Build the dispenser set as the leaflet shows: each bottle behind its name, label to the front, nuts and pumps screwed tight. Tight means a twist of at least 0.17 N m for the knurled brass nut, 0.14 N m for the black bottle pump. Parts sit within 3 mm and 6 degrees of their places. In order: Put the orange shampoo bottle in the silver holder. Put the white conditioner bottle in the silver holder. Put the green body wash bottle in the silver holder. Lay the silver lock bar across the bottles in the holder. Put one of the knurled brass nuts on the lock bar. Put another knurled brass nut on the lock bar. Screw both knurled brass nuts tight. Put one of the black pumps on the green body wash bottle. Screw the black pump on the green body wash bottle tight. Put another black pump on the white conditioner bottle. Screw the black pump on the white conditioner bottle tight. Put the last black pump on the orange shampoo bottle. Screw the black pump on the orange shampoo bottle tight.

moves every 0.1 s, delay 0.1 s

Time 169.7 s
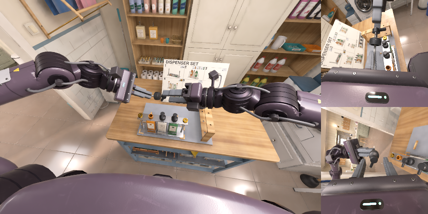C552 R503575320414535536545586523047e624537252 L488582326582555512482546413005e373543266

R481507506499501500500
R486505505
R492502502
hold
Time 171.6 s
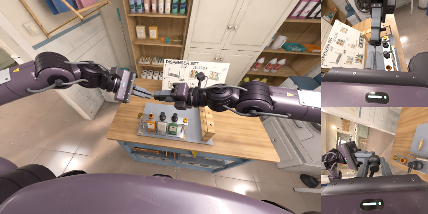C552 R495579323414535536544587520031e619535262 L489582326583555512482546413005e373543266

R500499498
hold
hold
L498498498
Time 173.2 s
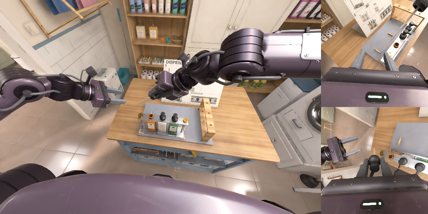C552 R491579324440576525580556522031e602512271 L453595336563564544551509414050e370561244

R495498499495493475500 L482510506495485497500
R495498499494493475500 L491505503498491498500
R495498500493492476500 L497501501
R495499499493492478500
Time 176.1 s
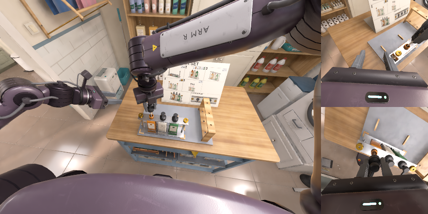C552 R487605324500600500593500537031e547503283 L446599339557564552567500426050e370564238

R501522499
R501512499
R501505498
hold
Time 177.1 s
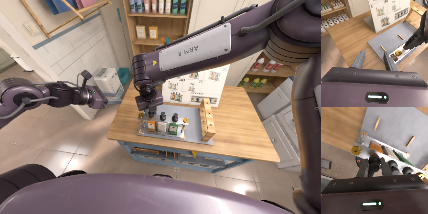C552 R486615324500600500593500537031e545508287 L446599339557564552567500426050e370564238

R501504498
R501505499
R501503499
R501501498
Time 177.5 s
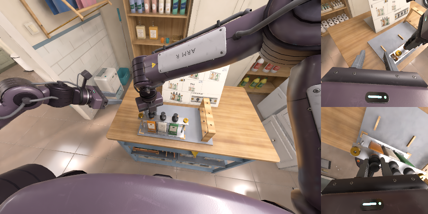C552 R486617324501600499593500537031e544510288 L446599339557564552567500426050e370564238

hold
R501500499
hold
hold
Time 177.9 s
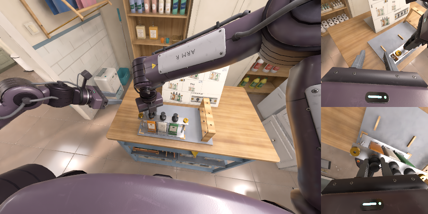C552 R486617324501600500593500537031e544510288 L446599339557564552567500426050e370564238

R501501498500522500504
R501501498500544500500
R502501499500550500500e506514509
R502501499500551500500
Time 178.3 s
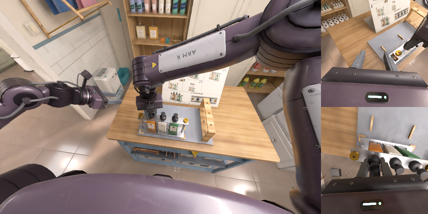C552 R486617324500600500600500505031e547513290 L446599339557564552567500426050e371564238

R502501499500552500500
R502501498500552500500
R502501498500552500500e504515508
R502501498500552500500
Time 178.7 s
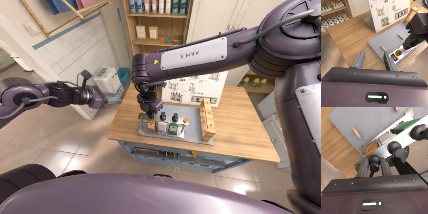C552 R486617324499600500574500432031e551519294 L446599339557564552567500426050e371564238

R502501498500551500500
R501501498500551500500e501513505
R501501499500552500500e498505502
R502501499500552500500e498503501
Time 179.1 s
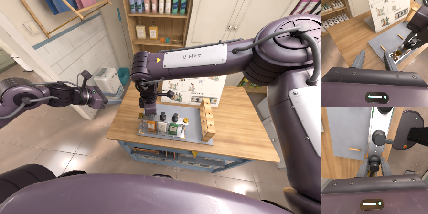C552 R486617324499600500504500400031e553524296 L446599339557564552567500426050e370564238

R502501498500551500500e498502501
R502501498500551500500e497500500
R502501498500551500500e496502501
R502501498500547499531
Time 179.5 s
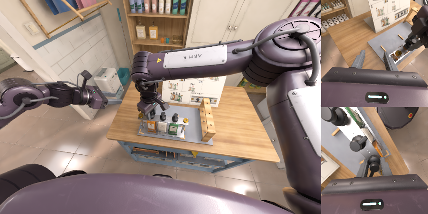C552 R486617324499600500431499428031e554525297 L446599339557564552567500426050e370564238

R502501499500529499500
R502501499500510500500
hold
hold
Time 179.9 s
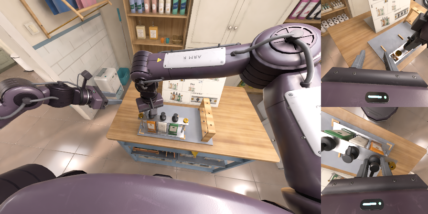C552 R486617324499600500406499466031e554527297 L446599339557564552567500426050e371564238

hold
hold
hold
R501498498500496500500
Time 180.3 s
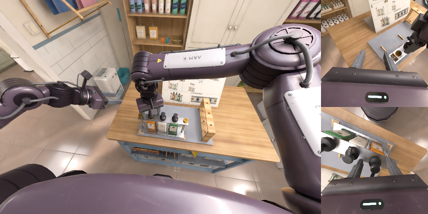C552 R486618324499600500406499466062e554527297 L446599339557564552567500426050e370564237

R501498498500477499500
R501497499500456499500e491486494
R501497499500448500500
R501499498500446500500
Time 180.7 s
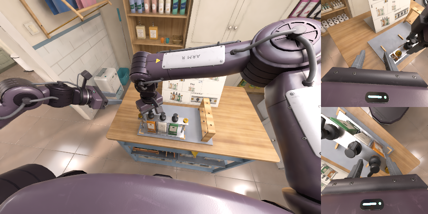C552 R486617324500600500424500435062e552524296 L446599339557564552567500426050e370564237

R501499499500446500500e490485493
R501499499500446500500
R501499499500446500500
R501500499500446500500e489485490
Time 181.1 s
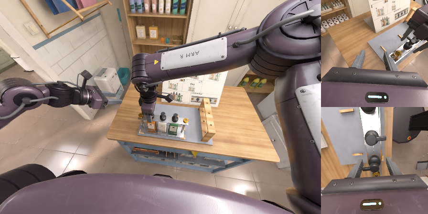C552 R487617324500600500497500400062e550517293 L446599339557564552567500426050e370564238

R501499499500446500500
R501499498500446500500
R501499498500446500500
R501499499500446500500e494495496
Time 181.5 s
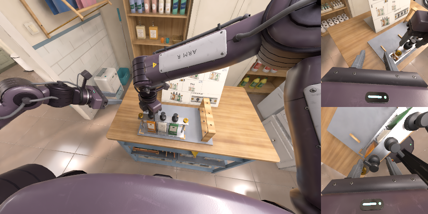C552 R487617324500600500572500431062e546511289 L446599339557564552567500426050e371564238

R501499499500447500500e499502501
R501499499500446500500e500503502
R501499499500446500500e499502501
R501499499500446500500e498501500
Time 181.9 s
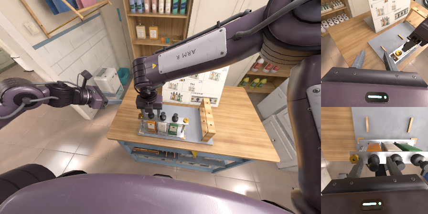C552 R487617324501600500600499507062e545509288 L446599339557564552567500426050e370564238

R501500499500446500500e497500499
R501499499500446500500e498501500
R501499498499446500500e499502501
R501500498499446500500e499502502
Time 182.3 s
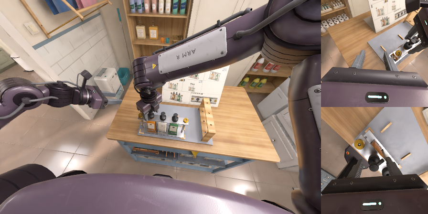C552 R487617324500600500561499579062e545509287 L446599339557564552567500426050e370564238

R501500499500446500500e498501501
R501499499500446500500e497500499
R501499499500446500500e498501500
R501499499500446500500e499502501
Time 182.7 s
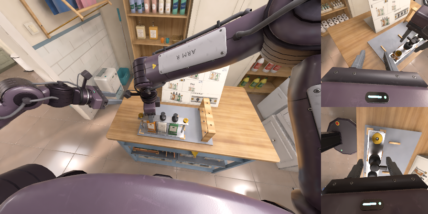C552 R487617324500600500482500598062e544509287 L446599339557564552567500426050e370564238

R501499499500446500500e499502501
R501500498500447500463
R501500498500446500500
R501499499500449500500
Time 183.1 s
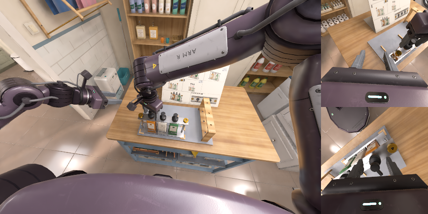C552 R487617324500600500415500553062e544508286 L446599339557564552567500426050e370564238

R501499498500470500500
R501499499500490500500
hold
hold
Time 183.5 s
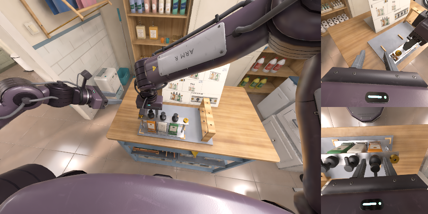C552 R487617324500600500400500507038e541505283 L446599339557564552567500426050e371564238

hold
hold
R501499498500525500500
R501500499500550500500
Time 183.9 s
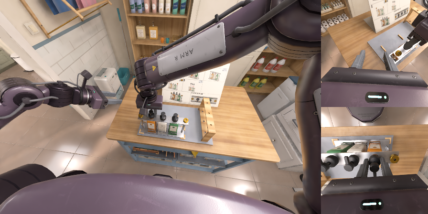C552 R487617324500600500401500512031e541505283 L446599339557564552567500426050e370564238

R501500499500556500500
R501500499501556500500
R501500499501557500500
R501500499501557500500
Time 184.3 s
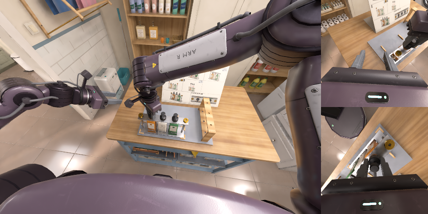C552 R486617324500600500445500584031e545511288 L446599339557564552567500426050e370564238

R501500499501557500500
R501500500501557500500
R501500500501557500500
R501500500501557500500
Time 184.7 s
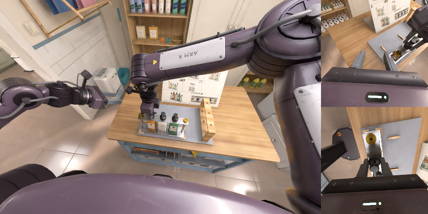C552 R486617324501600499530501595031e549518293 L446599339557564552567500426050e370564238

R502500500501557500500
R502500500501557500500e502509504
R502500499501557500500e499504502
R502500499501557499500e497501500
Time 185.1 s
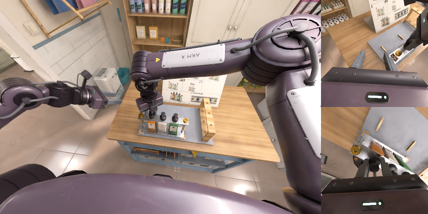C552 R487617325499600499593501537031e552524296 L446599339557564552567500426050e370564238

R502500498501557499500e496501500
R502500498500558499500e496502501
R502500498500557499500e495500500
R502500498500557499500e495498499
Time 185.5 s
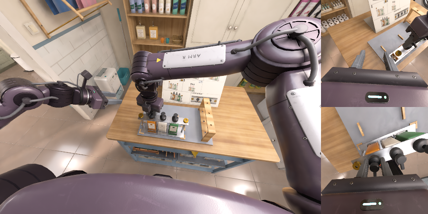C552 R487617325499600500587500451031e553525297 L446599339557564552567500426050e371564238

R502500498500557499500e497501500
R502500498500557500500e497501500
R502500498500557500500e497500500
R502500498500557500500e497502501
